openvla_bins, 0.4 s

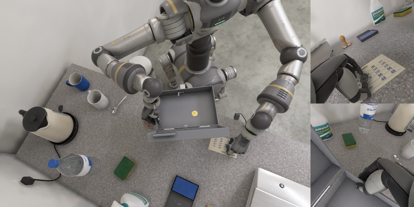R 6 82 832, 55 56 62, -83 30 47, 0, tips 13 33 104, 18 44 106, 3 47 106, -10 46 102, -24 42 91. L 339 201 891, -15 34 93, 44 -82 37, 11, tips 14 -22 91, 15 -54 92, 5 -37 56, -8 -34 50, -18 -33 46. Camera 1861, -16 -34 -93

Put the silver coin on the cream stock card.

128 128 128 128 128 128 0 128 128 128 128 128 128 128 128 128 128 128 128 128 128 128 128 128 128 128 128 128 50 128 132 128 128 124 128 128 128 130 128 128 129 128 128 129
